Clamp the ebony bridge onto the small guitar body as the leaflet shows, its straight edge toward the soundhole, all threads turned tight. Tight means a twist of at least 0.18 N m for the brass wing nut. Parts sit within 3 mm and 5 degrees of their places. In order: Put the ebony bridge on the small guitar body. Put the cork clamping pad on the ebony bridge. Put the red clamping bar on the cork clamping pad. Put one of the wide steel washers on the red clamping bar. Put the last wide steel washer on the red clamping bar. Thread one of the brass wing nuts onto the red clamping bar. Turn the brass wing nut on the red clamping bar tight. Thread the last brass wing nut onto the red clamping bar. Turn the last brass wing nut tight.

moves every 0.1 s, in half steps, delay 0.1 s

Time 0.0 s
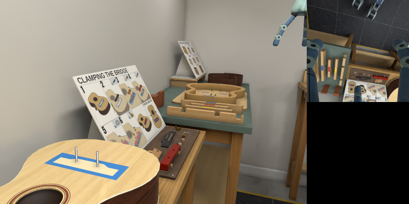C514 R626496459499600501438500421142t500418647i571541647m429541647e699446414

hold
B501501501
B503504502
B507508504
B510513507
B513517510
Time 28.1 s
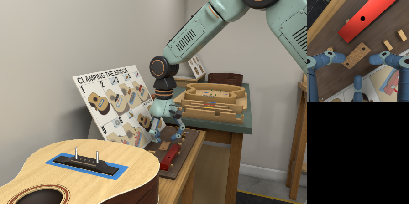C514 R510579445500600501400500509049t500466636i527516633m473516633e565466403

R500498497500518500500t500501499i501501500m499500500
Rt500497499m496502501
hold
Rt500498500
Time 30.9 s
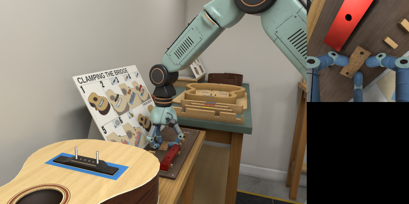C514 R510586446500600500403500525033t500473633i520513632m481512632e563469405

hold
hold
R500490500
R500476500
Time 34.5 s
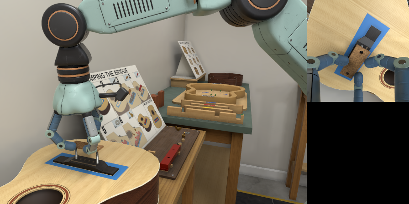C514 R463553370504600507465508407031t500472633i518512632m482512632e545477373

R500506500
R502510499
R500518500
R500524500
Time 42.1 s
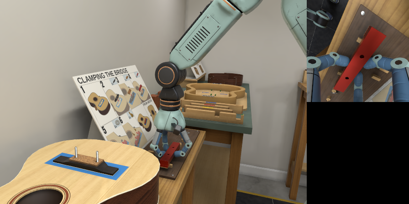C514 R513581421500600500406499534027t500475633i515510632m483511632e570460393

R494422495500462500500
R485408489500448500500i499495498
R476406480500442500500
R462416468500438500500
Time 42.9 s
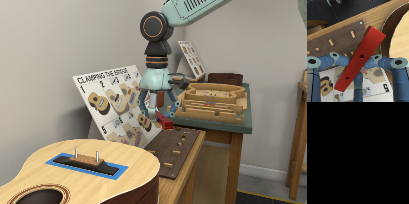C514 R501550411500600500408500462027t500475633i515510632m483511632e577455387

R420500432498450501500
R422504433498452501500m500497499
R422504433500454500500
R424502434500454500500
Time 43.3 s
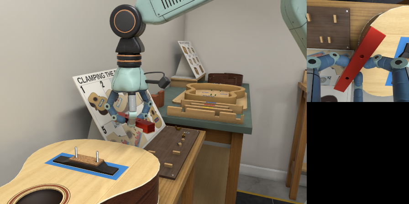C514 R484549397500600500429500430027t500475633i515510632m483511632e565461384

R424502434498454501500
R430504442498458501500
R448504456498468501500
R467500472500480503500
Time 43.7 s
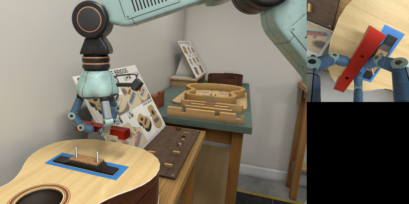C514 R466550382501600500459501409027t500475633i515510632m483511632e549473379

hold
R499498498498498501500
hold
Rt500506497m499496499
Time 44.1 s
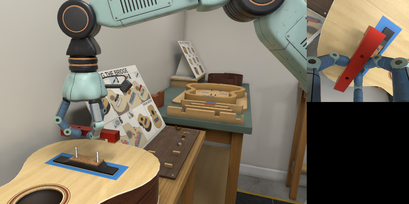C514 R463550379500600500465500406027t500474633i515510632m483511632e548474379

R500502493501502502500
R501506477
R502508466503502500500
R504510462
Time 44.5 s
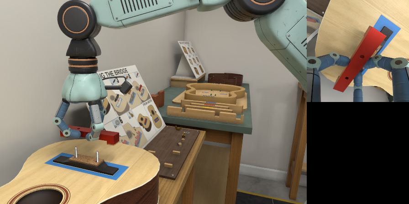C514 R463551377499600500464500407027t500475633i515510632m482511631e548474378

R502512469501500502500
R501512477501500502500
R502510486
R501506494
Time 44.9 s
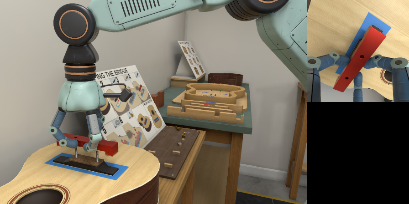C514 R463553371499600502464501407027t500475633i515510632m482511631e548473375

R500504500
R500506500
R500512500
R500518500
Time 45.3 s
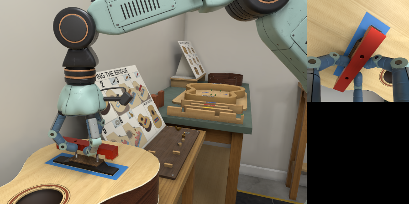C514 R464555370499600502464501407027t500475633i515510632m482511631e548474375

R501522502
R500522500
R500516500
R500508500
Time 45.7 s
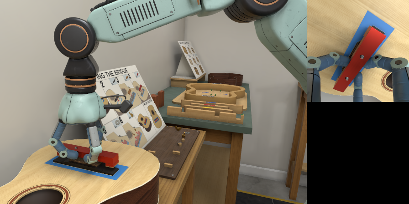C514 R463559370499600502464501407027t500475633i515510632m482511631e547475375

hold
hold
R500500500t500503499i499498499m500498500
Rt500500501i499500500m501500500
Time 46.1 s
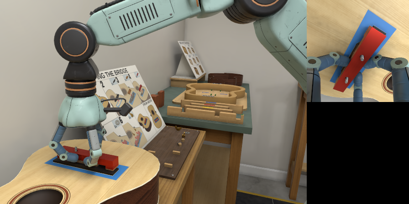C514 R463560370499600502464501407027t500475633i515510632m482511631e547475375

Rt500498500i502501500m498501500
Rt500495500i504501500m496502500
Rt500492500i512505500m492504500
Rt500494500i513506500m492504501
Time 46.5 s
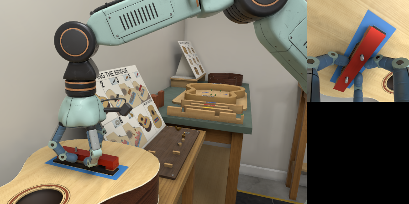C514 R463560370499600502464501407033t500471633i517511632m480512632e547475375

Rt500499500i512505500m495502501
Rt500502499i506502500
Ri500499500
hold
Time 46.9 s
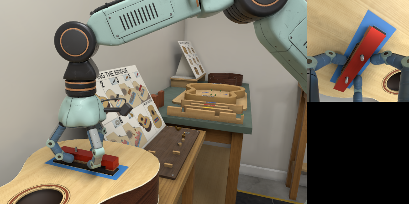C514 R463560370499600502464501407047t500469632i528516632m474515633e547475375

Rt500501500i497499500
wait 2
R500480500t500503500i496498500m504498500
R502458503
R513450518i496498500m504498500
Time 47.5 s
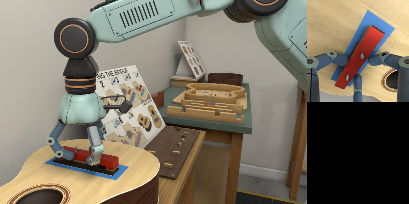C514 R463558370499600502464501407041t500471632i525515632m475514633e547475375

R526454538500502500500t500505500i496497500m504498500
R540470565t500504499i496498498m504498498
R553484583t500504500i498499500m502499500
R559494591t500503498i495497497m506496497
